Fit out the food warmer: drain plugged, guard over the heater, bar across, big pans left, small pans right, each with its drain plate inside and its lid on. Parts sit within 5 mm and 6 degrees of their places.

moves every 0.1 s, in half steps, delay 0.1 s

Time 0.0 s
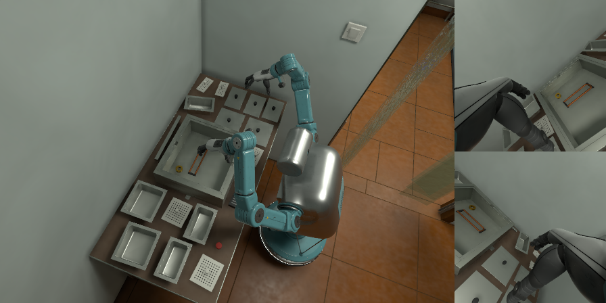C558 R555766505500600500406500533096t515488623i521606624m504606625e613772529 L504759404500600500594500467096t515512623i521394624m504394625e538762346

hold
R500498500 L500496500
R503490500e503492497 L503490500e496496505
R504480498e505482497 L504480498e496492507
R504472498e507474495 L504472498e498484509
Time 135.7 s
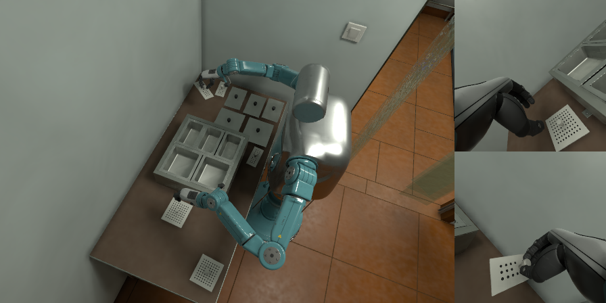C558 R490803543479598505405479522009t515533624i522559625m504557625e591781551 L472803373481598507591521465040t515480624i521426625m505425625e551761306

B505528459
B503516475
hold
hold
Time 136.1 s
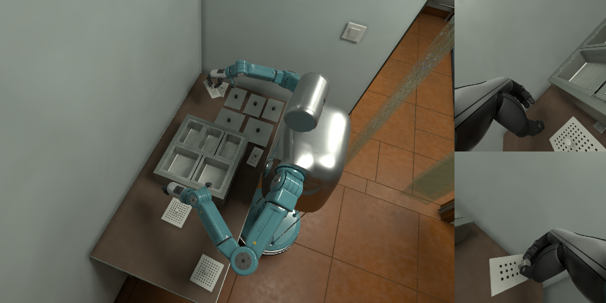C558 R500803545480598508409479534010t515533624i522559626m504557626e602781541 L460804379482598510586520453040t515480624i521426625m505425625e531761302

hold
hold
hold
hold
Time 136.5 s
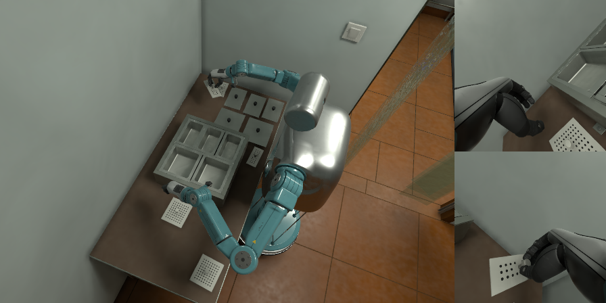C558 R500803546480598508409479534010t515533624i522559626m504557626e602781541 L461803380482598510586521453040t515480624i521426625m505425625e531761303

hold
R482500479498508496500
R463500454497516492500
R444500433495524488500
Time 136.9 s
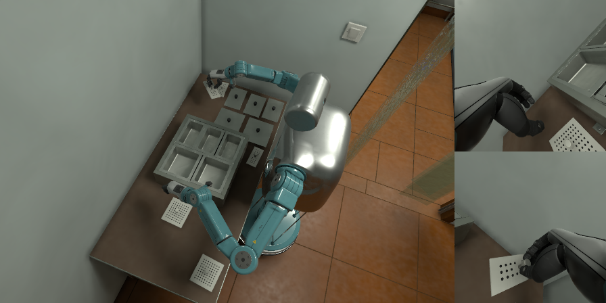C558 R498803543482598507410481538010t515533624i522559626m504557626e600782540 L461803380482598510586521453040t515480624i521426625m505425625e531761303

R434500421495530485500
R429500411495532485500
R430498407495534485500t503512497m500498499
R439498402498534487500
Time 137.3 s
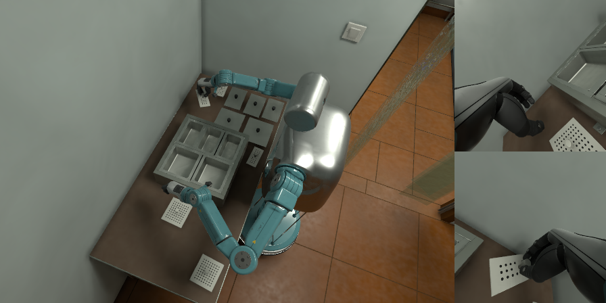C558 R485804526494600505418492557010t515533624i522559626m504557626e577785529 L461803380482598510586521453040t515480624i521426625m505425625e531761303

R449498397499534492500
R463500393500536497500
R474502393499538502500e439486412
R485502389499538504500e452488413
